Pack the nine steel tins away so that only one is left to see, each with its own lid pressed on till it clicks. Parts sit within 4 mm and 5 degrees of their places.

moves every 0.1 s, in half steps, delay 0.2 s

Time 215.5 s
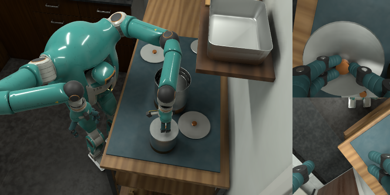C553 R441737387500600500569500573082t500450646i512549647m488549647e368681375 L524763403501600497490503599011t500519644i512492646m488490646e531701480

L498444513
L499432522
L499420529
L499408536e505450535
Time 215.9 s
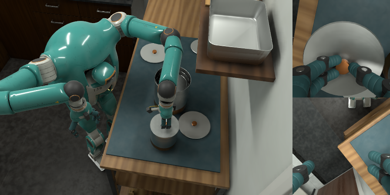C553 R441737387500600500569500573082t500450646i512549647m488549647e368681375 L524754406502600497490504599011t500519644i512492646m488490646e532697483

L499402543e505446539
L498400546501502502500e503450538
L499400548e501452539
L500400545500502500500e497452537
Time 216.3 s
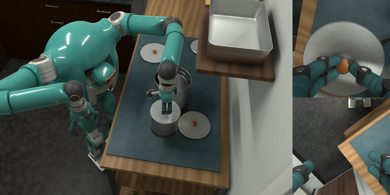C553 R441737387500600500569500573082t500450646i512549647m488549647e368681375 L524735415501600497491504599011t500519644i512492646m488490646e533687491

L500410545e497460533
L499420543e496466531
L499432540e495470526
L499452540503502501500e500478531
